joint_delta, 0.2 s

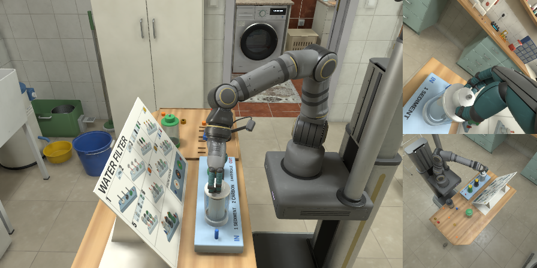R joints -67 7 -37 97 37 56 -61, 381 306 160, -1 -1 -100, 22 98 -1, 30, tips 12 18 104, 20 61 105, 5 61 105. Torso joints 458. Base. Camera 408 883 684, 2 -84 -55, -100 -2 0

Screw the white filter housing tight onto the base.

R431427518568261356899485t503521494i499490498m500490497 B500500500
